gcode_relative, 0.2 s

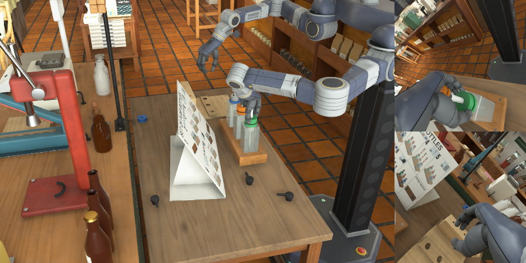R 543 -315 225, 0 0 -100, 96 26 0, 23, tips 15 28 124, 24 66 125, 7 66 125, -10 40 66, -21 39 59. L 468 54 171, 3 -3 -100, 68 73 0, 37, tips 19 -20 125, 24 -72 126, 6 -72 125, -10 -43 56, -22 -41 51. Base. Camera 908 1217 861, -17 -84 -52, -98 21 -2

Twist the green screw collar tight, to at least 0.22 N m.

T1 G91 G1 X2.8 Y-2.2 Z-1.7 A0.0 B0.1 C-1.5 S35.9
T1 M100 (thumb) 0.0 -9.1 0.0
T1 M100 (index) 0.0 10.2 0.0
T1 M100 (middle) 0.0 8.9 0.0
T2 G91 G1 X0.0 Y0.1 Z-0.4 A0.1 B0.0 C-0.1 S22.2
T2 M100 (thumb) 3.8 13.5 4.2
T2 M100 (index) 1.3 -6.9 1.9
T2 M100 (middle) -0.1 -6.9 3.3
